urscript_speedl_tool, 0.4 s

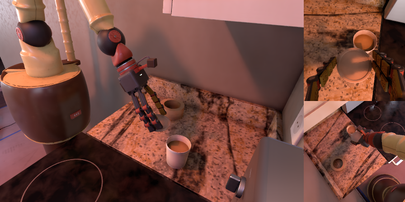R 32 341 465, 53 81 -24, -30 -8 -95, 85. Camera 474, 2 51 86, 100 -3 0

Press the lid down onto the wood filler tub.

speedl(in_tool([0.006, 0.010, -0.004, -0.02, -0.01, 0.03]), a=5)
rq_move(128)
